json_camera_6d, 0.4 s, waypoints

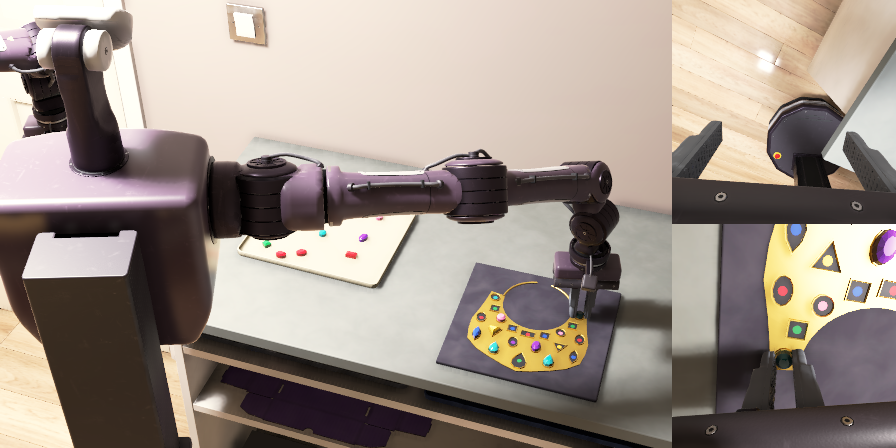R 443 156 1847, 4 78 63, -99 -4 11, 14. L -508 -96 1933, 3 78 63, 100 -3 -2, 110. Base. Camera 1320, -3 -78 -63
{"right": {"position": [0.443, 0.156, 1.847], "rotation": [-0.107, 0.630, -0.769, -0.993, -0.038, 0.107], "gripper": 0.014}, "left": {"position": [-0.508, -0.096, 1.933], "rotation": [-0.001, -0.626, 0.780, 0.999, -0.027, -0.020], "gripper": 0.110}, "base": [0.000, 0.000, 0.000]}

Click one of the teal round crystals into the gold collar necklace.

{"right": {"position": [0.445, 0.154, 1.846], "rotation": [-0.103, 0.625, -0.774, -0.994, -0.039, 0.102], "gripper": 0.000}, "left": {"position": [-0.504, -0.096, 1.933], "rotation": [-0.001, -0.626, 0.780, 0.999, -0.026, -0.019], "gripper": 0.110}, "base": [0.000, 0.000, 0.000]}
